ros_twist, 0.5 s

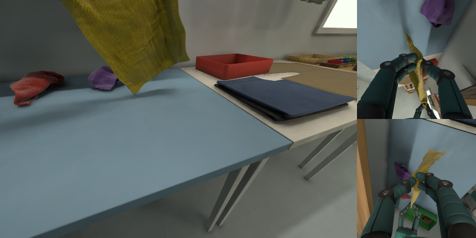R 578 -129 349, 31 8 -95, -89 -33 -32, 0, tips 0 -9 146, 12 6 147, -12 8 147. L 573 76 255, 26 -50 -82, 94 -5 33, 0, tips 0 10 147, 12 -7 148, -12 -7 148. Base. Head -20 35. Camera 182 -30 176, 77 -28 -58, -34 -94 0

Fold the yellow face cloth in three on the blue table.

right_twist: {linear: {x: 0.038, y: 0.002, z: -0.062}, angular: {x: 0.19, y: -0.14, z: -0.06}}
right_gripper: {position: 0.000}
right_thumb: {thumb_x: 0.000, thumb_y: 0.000, thumb_z: 0.000}
right_index: {index_x: 0.000, index_y: 0.000, index_z: 0.000}
right_middle: {middle_x: 0.000, middle_y: 0.000, middle_z: 0.000}
left_twist: {linear: {x: 0.045, y: 0.042, z: 0.049}, angular: {x: 0.39, y: -0.19, z: 0.21}}
left_gripper: {position: 0.000}
left_thumb: {thumb_x: 0.000, thumb_y: 0.000, thumb_z: 0.000}
left_index: {index_x: 0.000, index_y: 0.000, index_z: 0.000}
left_middle: {middle_x: 0.000, middle_y: 0.000, middle_z: 0.000}
cmd_vel: {linear: {x: 0.000, y: 0.000}, angular: {z: 0.000}}
head: {pan: 0.00, tilt: 0.00}
